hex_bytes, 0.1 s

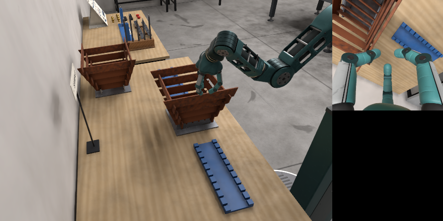R 128 554 830, -10 99 5, 32 8 -95, 32, tips 0 -25 152, 21 12 152, -21 12 152. Base. Camera 851, -3 62 78, 100 5 0

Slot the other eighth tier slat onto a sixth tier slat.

7E88437C78107E97F6B80800800800800800800800800800800800800
